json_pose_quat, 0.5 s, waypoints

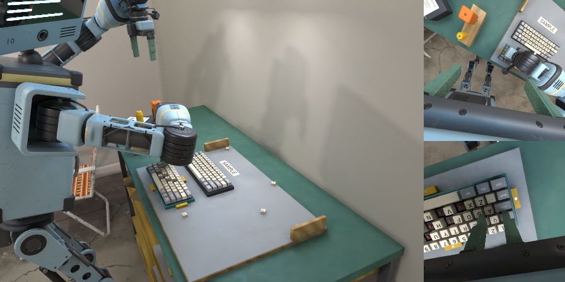R 391 -172 921, -12 12 -99, 36 93 7, 28. L 428 -70 1315, 0 0 -100, 0 -100 0, 110. Base. Camera -164 -1144 1516, 58 70 -43, 75 -66 -5
{"right": {"position": [0.391, -0.172, 0.921], "rotation": [0.071, -0.180, -0.980, -0.047], "gripper": 0.028}, "left": {"position": [0.428, -0.070, 1.315], "rotation": [0.001, 1.000, 0.001, 0.000], "gripper": 0.110}, "base": [0.000, 0.000, 0.000]}

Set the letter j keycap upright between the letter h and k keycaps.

{"right": {"position": [0.444, -0.258, 0.931], "rotation": [0.075, -0.439, -0.892, -0.072]}, "left": {"position": [0.426, -0.070, 1.316]}}
